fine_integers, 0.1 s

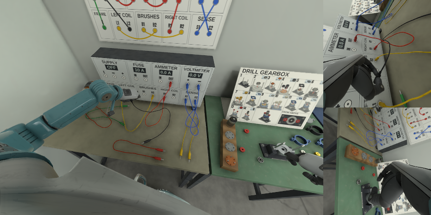R 376 -371 163, 30 -25 -92, 66 75 0, 11, tips 18 28 106, 17 66 108, 6 43 74. L 483 354 119, 35 36 -86, -71 70 1, 2, tips 17 -34 106, 19 -57 108, 6 -45 63. Base. Head 21 51. Camera 110 28 617, 59 23 -77, 36 -93 0
37586,-37111,16254,9656,25809,-1922,1115,1792,2820,10644,1738,6567,10777,635,4301,7363,48266,35369,11946,-10129,24381,2840,186,1741,-3403,10645,1863,-5694,10771,639,-4483,6280,0,0,0,3696,8817

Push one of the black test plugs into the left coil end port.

37587,-37109,16260,9657,25808,-1933,1131,1838,2832,10673,1738,6569,10714,634,4329,7348,49036,36872,11020,-6649,25469,1772,0,1855,-4440,10095,2047,-4745,10215,641,-4454,6341,-1,-2,0,3697,8817
